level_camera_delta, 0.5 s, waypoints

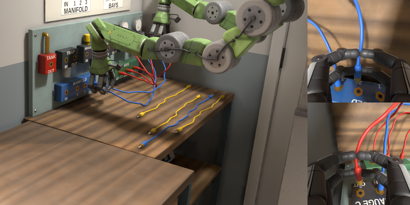R 58 406 2054, -6 99 -10, -45 -11 -89, 0, tips 19 -11 130, 18 4 131, -18 10 128, -18 -13 129. L -152 534 1647, 10 98 18, -44 21 -87, 0, tips 19 8 130, 18 -6 129, -18 -12 128, -18 11 128. Base. Camera 589, 3 32 95, 100 -9 0

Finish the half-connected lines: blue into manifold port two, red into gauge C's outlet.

R490508503501499501500t499518486i500471474m500474480r500530478 L495502502500500500500t500482486i500527478m500528480r500474480 B500500500
